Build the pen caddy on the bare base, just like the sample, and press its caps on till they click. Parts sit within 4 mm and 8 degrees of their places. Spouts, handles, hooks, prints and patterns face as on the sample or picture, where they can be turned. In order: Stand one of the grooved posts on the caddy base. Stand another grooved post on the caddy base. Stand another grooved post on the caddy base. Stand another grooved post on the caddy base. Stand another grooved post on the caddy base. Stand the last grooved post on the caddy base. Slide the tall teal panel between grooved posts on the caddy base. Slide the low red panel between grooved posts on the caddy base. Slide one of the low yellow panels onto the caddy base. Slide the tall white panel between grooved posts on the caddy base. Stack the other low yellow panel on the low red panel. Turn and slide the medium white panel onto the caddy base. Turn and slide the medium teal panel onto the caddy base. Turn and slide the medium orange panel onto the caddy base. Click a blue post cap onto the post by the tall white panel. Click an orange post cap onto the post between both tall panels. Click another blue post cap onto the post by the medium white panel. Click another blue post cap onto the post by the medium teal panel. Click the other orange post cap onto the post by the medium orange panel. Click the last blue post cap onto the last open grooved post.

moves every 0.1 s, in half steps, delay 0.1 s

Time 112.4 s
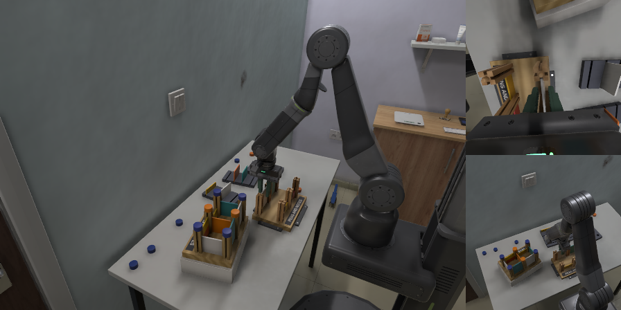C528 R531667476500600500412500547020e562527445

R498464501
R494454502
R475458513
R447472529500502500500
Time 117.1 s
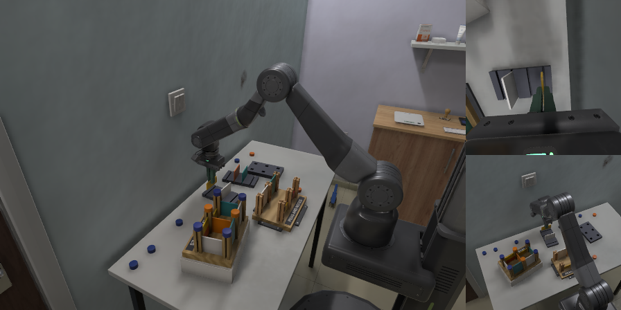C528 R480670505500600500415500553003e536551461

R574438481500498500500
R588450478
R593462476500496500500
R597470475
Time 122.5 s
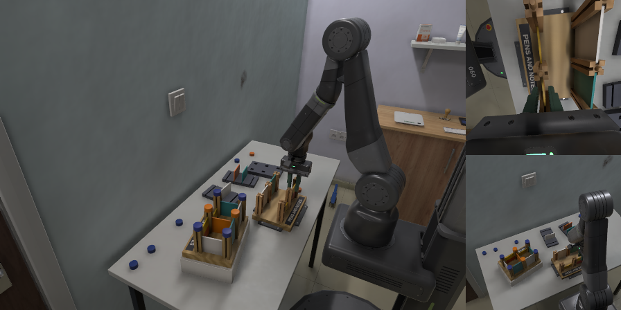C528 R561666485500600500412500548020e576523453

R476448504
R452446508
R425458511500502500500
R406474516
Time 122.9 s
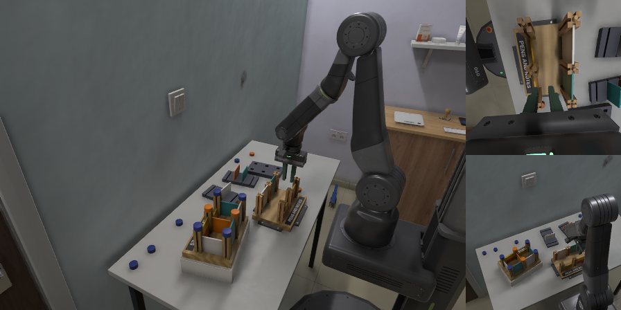C528 R551655487500600500413500548020e581519446

R398488516500502500500
R396496517500504500500
R396502517
R396506517
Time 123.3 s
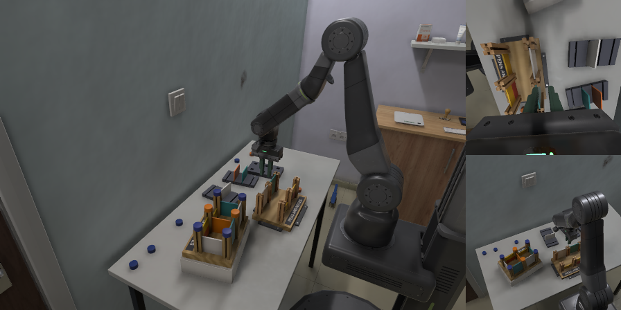C528 R527654491500600500414500550020e569524449

R396508517501502502500
R398510516501504502500
R402516517
R416522514
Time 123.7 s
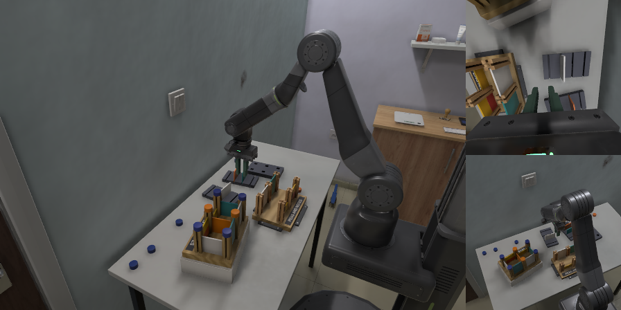C528 R507656494500600500414500552020e558530451

R436530510500502500500
R460530506
R482528502
R498520501
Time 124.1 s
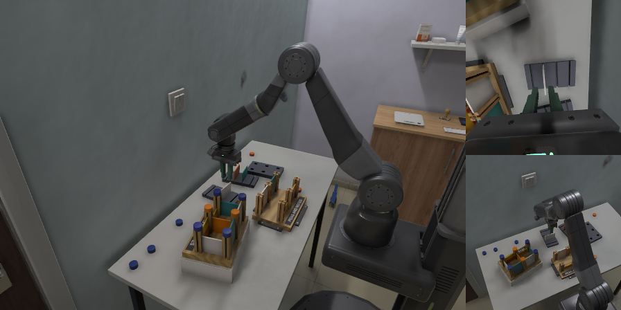C528 R494663496501600500415501553020e547539454

R502510499
hold
hold
hold
R502506499
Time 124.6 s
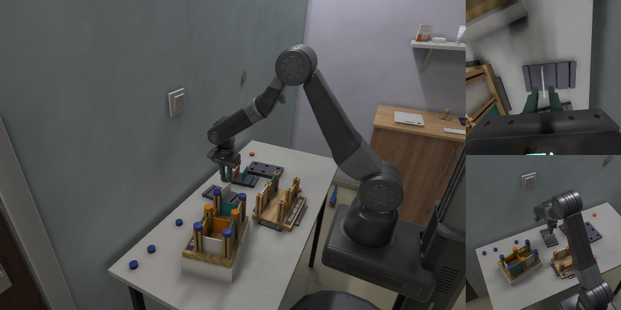C528 R494665496500600500415500553020e545541455

R499518498
R499532498
R499540498
R502538499
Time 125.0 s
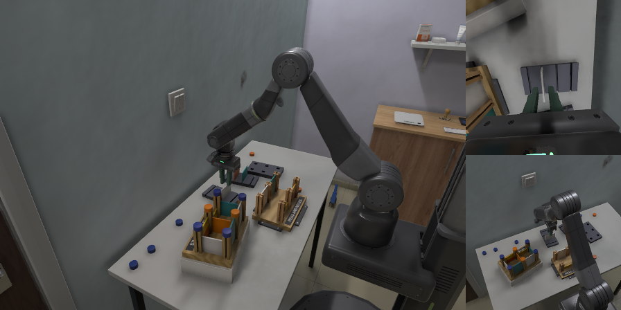C528 R494671496501600500415500553020e542544457

R502530499
R502522499
R502514499
R502506499
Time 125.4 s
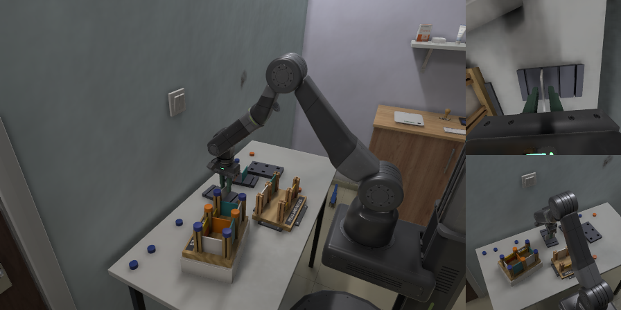C528 R494677496500600500415500553020e539547458

R502502499
hold
hold
R502498499500502500495
hold
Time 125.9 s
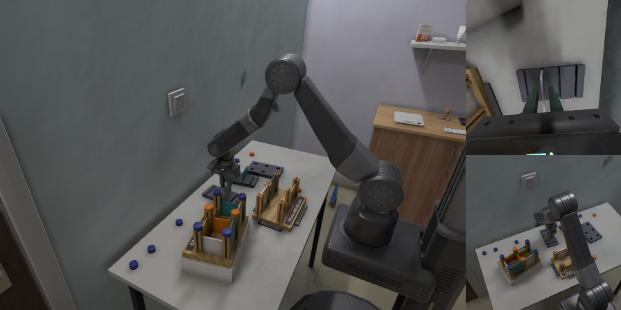C528 R494677496500600500415500553020e539547458

hold
hold
hold
R502498499501500502495
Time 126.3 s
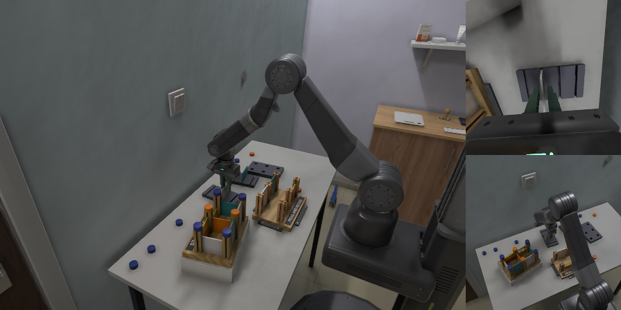C528 R494677496500600500415500553015e539547458

hold
R502498499500500500497
hold
R499500498500500500497
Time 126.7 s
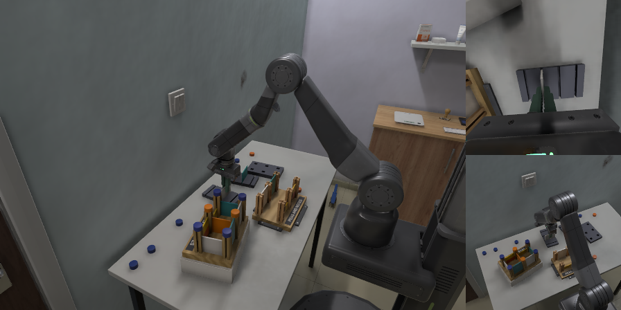C528 R494677496500600500415500553003e539547458

hold
hold
R500498500500500500505
R502488499
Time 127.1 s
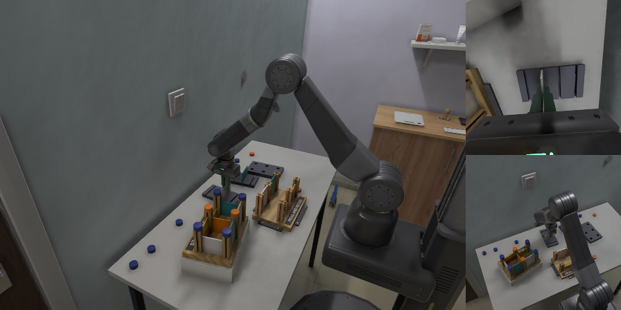C528 R494677496500600500415500553002e539547458

R502472499
R504458501501504502500
R511448501501508502500
R522446501500520500500
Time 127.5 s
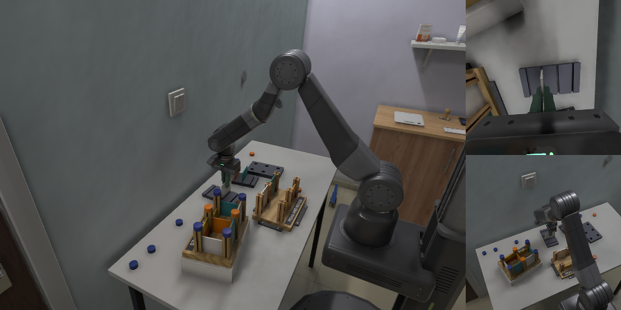C528 R495669496500600500417499556003e544542456

R532448500500532500500
R540456501499536498500
R546460503500536500500
R550466504500536500500
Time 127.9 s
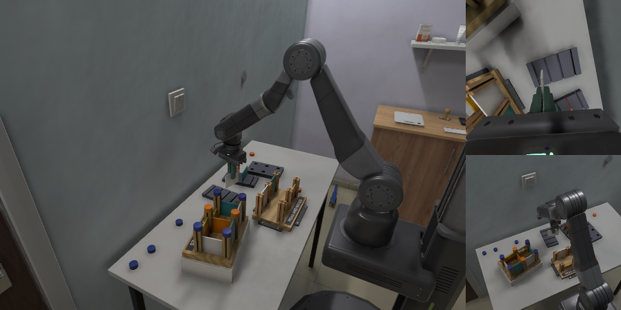C528 R503659497500600500434500575003e553535454

R553470501500538500500
R553474501500538500500
R554476503500536500500
R556478502499536498500
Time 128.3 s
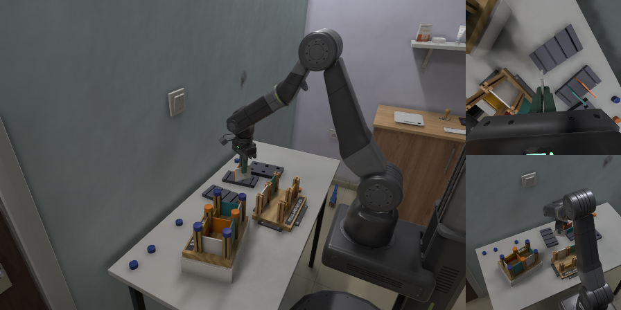C528 R514653497499600500458499591003e562529452

R558480503499538498500
R558480503500538500500
R558480501500536500500
R558480501500536500500
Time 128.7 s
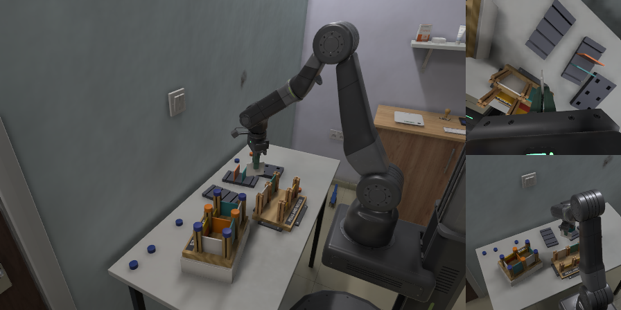C528 R527649498500600500486500599003e571524451

R556482502500536500500
R558484501500536500500
R558484503500538500500
R558484503500538500500
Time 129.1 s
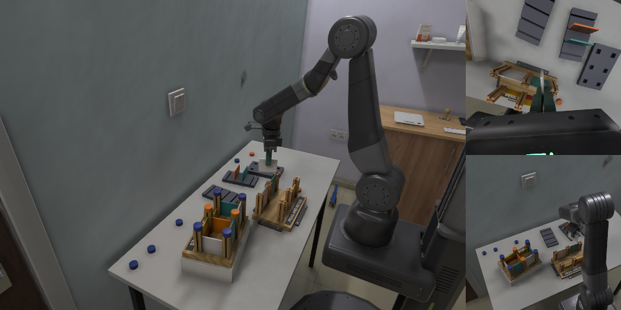C528 R539645499499600500514500599003e580520448

R558488501499536498500
R559494501499536498500
R558500501500534500500
R547512503500526500500
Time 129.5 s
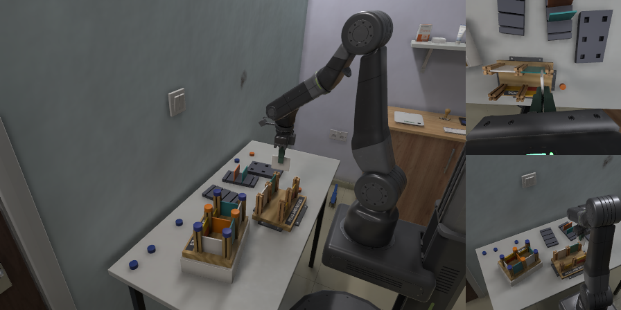C528 R551644499500600500538500593003e586518447

R532522502502516499500
R515524501
R506522498
hold
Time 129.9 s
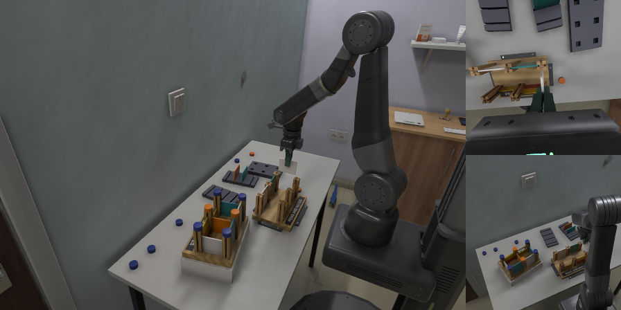C528 R557649500500600500547500588003e587518448

R499504498
R500500500500500500500
hold
hold
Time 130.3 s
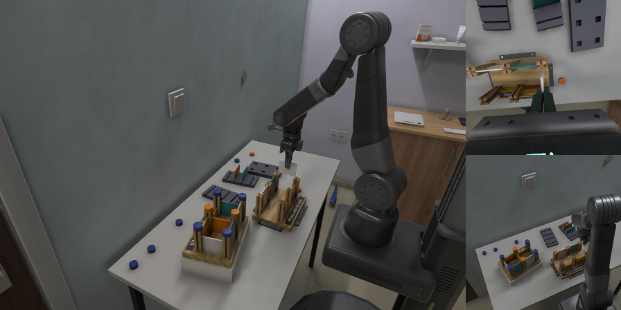C528 R557650500500600500547500588003e586519449

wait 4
R499502498
R499508498500498500500
R500510500
R502508499
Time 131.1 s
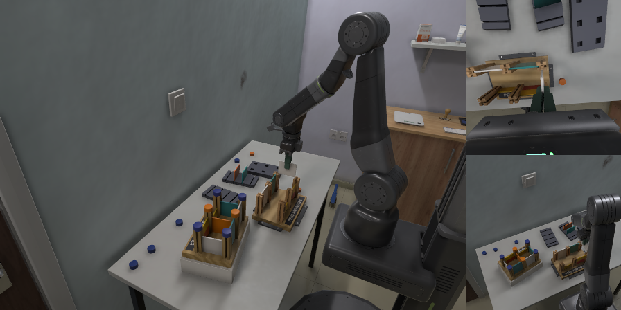C528 R556651500500600500546500589003e585520450

R502506499
R501506497
R499506498
hold
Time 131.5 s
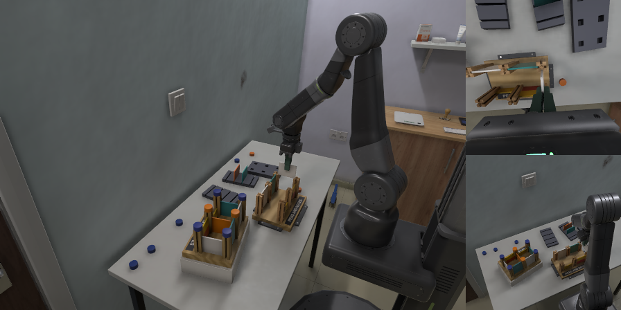C528 R556653500500600500546500589003e583520451

hold
R502498499
R502500499
R502508499
R501520497
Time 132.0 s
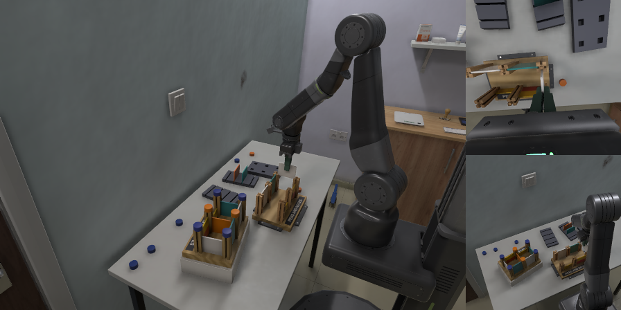C528 R556654500500600500546500589003e583520452

R499536498
R500548500
R500552500
R502552499
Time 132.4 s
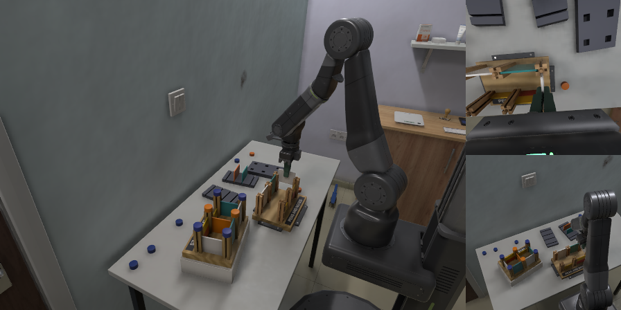C528 R556662500500600500546500589003e578523456

R501546497
R502538499
R502528499
R500516500
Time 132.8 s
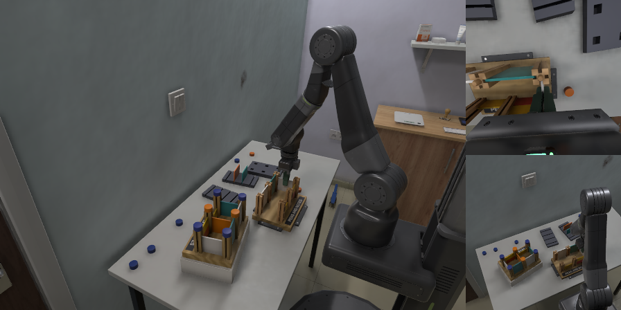C528 R556673500500600500546500589003e570529464

R500506500
hold
hold
R502500499500500500517
hold
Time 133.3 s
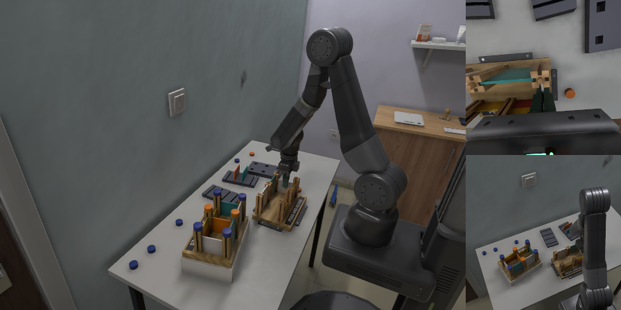C528 R556673500500600500546500589003e569530465

hold
hold
hold
hold
